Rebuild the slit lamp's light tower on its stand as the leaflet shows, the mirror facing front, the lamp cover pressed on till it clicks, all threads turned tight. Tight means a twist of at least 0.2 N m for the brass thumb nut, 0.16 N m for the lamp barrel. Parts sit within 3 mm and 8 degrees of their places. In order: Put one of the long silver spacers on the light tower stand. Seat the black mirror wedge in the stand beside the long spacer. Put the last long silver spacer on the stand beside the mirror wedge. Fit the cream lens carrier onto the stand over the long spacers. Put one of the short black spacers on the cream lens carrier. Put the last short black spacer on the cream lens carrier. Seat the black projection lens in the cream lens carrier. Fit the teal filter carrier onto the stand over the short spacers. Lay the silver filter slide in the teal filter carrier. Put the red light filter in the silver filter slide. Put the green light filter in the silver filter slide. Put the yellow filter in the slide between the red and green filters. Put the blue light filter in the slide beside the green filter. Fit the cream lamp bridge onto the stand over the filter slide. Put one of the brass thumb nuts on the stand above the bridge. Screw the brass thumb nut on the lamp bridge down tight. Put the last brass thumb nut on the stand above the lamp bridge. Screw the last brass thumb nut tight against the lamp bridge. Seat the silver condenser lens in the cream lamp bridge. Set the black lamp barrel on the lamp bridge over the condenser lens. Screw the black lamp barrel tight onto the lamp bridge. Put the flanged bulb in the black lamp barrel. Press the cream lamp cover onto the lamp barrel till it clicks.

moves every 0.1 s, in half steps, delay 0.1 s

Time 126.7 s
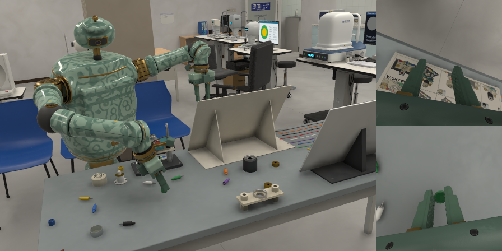C520 R471639484532594514539500408017e387577500 L511602613500600500587500549041e508555686

hold
hold
hold
hold
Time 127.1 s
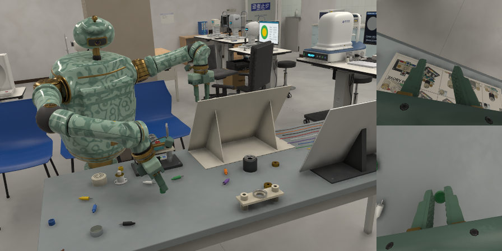C520 R470639484531594514539500408017e386577500 L511603613500600500587500549041e507555685

hold
hold
R494488517497490501500
R491474540496476505500
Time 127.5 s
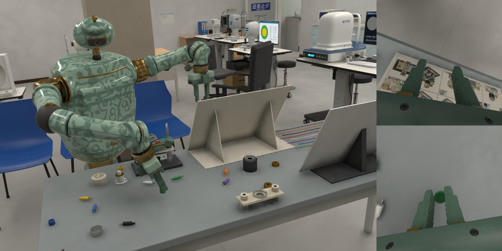C520 R470639484531594514540500408017e386577500 L511603613500600500587500549041e507555685

R485454572493458506500
R480440598494442508500
R476430612494432508500
R474426616496428509500
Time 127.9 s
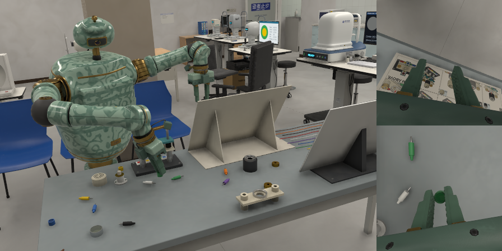C520 R467627503521596518572498431017e384568499 L511603613500600500587500549041e507555685

R474426617499428508500
R475428620501426507500
R473442624504424506500
R473458628506422505500
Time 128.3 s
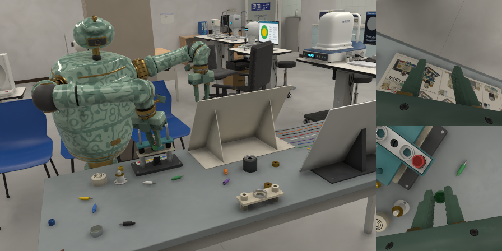C520 R463614524508597524595500469017e387560501 L511603613500600500587500549041e507555685

R473492628510422502500
R476518623513426501500
R481530597513442501500
R487526562509462500500
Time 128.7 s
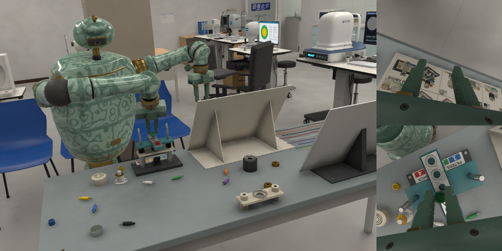C520 R458613549492595530598501522017e395557505 L511603613500600500587500549041e507555685

R492514532507482499500
R497504512503494499500
hold
hold
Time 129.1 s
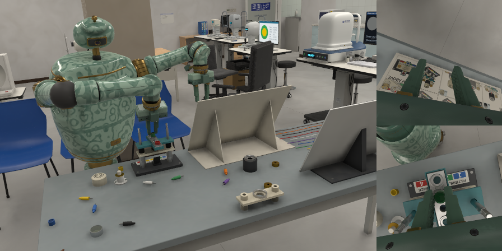C520 R457616554489594532594500534017e398560507 L511603613500600500587500549041e507555685

hold
hold
R496500498
hold
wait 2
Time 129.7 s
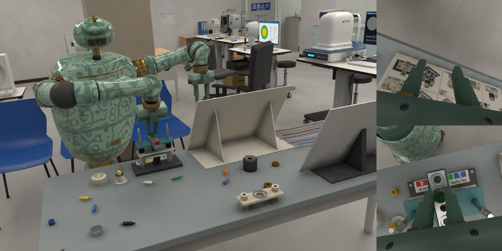C520 R457616554489594532594500534017e398560507 L511603613500600500587500549041e507555685

hold
R499500502
R498508504
R499514502
hold
R500502500
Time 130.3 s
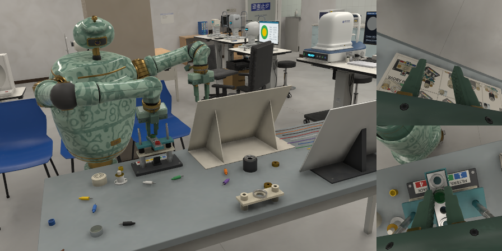C520 R457618554488594532594500534017e398561507 L511603613500600500587500549041e507555685

hold
hold
R497500501500500500512 L487502490498514499493
L470504478496530498500
R500500500 L446508458495554496500
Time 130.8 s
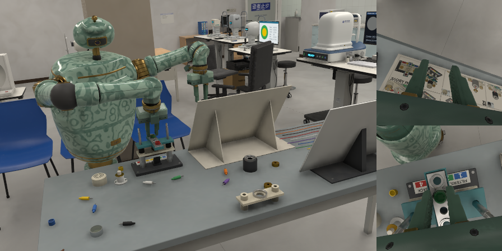C520 R456618555488594532594500534029e398561507 L509603612500600499590500543034e507555685

R501496498 L426512440494574493500
R500480496 L415514431493588490500
R499456488497502501500 L409516429494594489500
R494426475495508502500 L409516429494594489500
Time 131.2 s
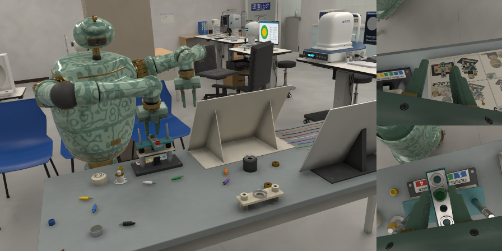C520 R457616554488594532594500534029e398560507 L494606599504600495599495490034e509556674

R485406460494518504500 L407514428495594487500
R470418434489530506500 L407514428496594485500
R459442411483542508500 L408516426497594483500
R450464392481550509500 L408516426499594482500
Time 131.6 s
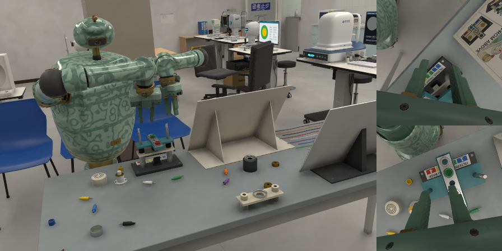C520 R451599540491596526599506514029e388548505 L473609582509599487564485425034e509561649

R446472381481558509500 L408516426499594482500e466534384
R442478375480560506500 L408514426500592480500e458538387
R442478375480562506500 L408516426499592478500e450540392
R442476375480560504500 L410520427500592476500e437542395
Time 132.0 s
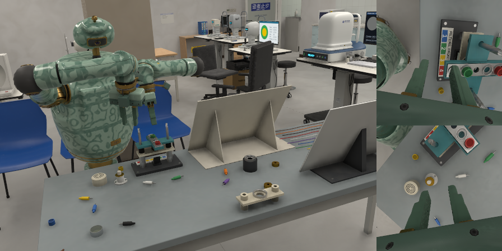C520 R441594519494598517597510476029e376545501 L457612569512598482510481402034e503566631

R444476376479560502500 L412528428503590475500e431550404
R444478376480560500500 L417548432503584475500
R447478384481558498500 L421568436502578477500
R459482410486546498500 L430580442502570477500
